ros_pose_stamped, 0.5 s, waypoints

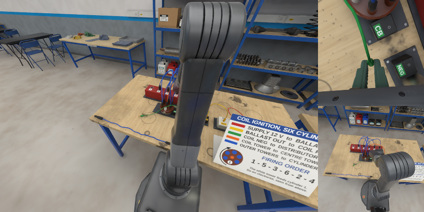R 437 69 104, 11 12 -99, 93 -35 6, 11. Base. Head 22 44. Camera -93 31 658, 67 26 -70, 37 -93 0
pose: {position: {x: 0.4368, y: 0.0694, z: 0.1043}, orientation: {x: -0.818, y: -0.569, z: -0.079, w: 0.019}}
gripper: {position: 0.0107}
base: {forward: 0.0000, left: 0.0000, turn_left: 0.000}
head: {pan: 0.377, tilt: 0.772}

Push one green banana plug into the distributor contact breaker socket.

pose: {position: {x: 0.4789, y: 0.0977, z: 0.0955}, orientation: {x: -0.826, y: -0.510, z: -0.208, w: 0.123}}
gripper: {position: 0.0000}
base: {forward: 0.0001, left: 0.0001, turn_left: 0.000}
